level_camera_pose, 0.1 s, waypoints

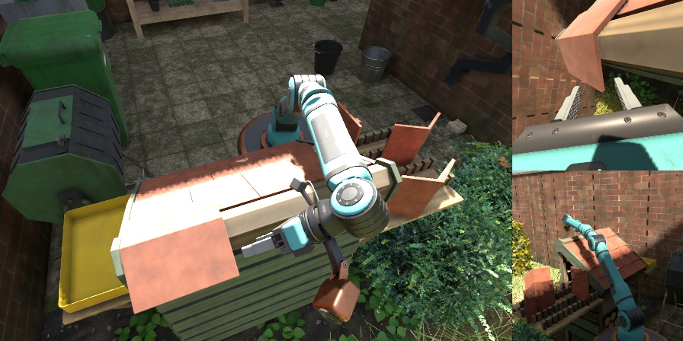R -1 562 284, -82 57 -4, 41 64 64, 59. Base. Camera 1630, 0 75 66, 100 0 0
R500640321418557496541564564059 B500500500

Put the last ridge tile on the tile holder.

R492644319416555498543567561059
